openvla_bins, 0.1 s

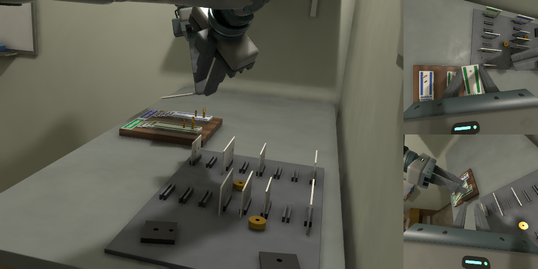R 8 -100 850, -19 44 88, 54 79 -28, 22. L 0 -102 982, 13 99 5, -5 5 -100, 50. Base. Camera 338, 6 -95 -30

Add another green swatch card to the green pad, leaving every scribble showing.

132 134 129 114 118 116 45 124 133 141 140 136 138 87 128 128 128
